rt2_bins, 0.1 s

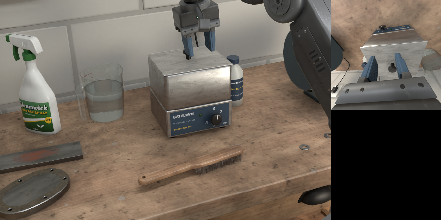R 528 -85 234, 2 -13 -99, 35 93 -12, 44. Camera -257 616 598, 71 -53 -45, -62 -78 -5

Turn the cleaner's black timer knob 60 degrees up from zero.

0 111 132 125 116 126 130 136
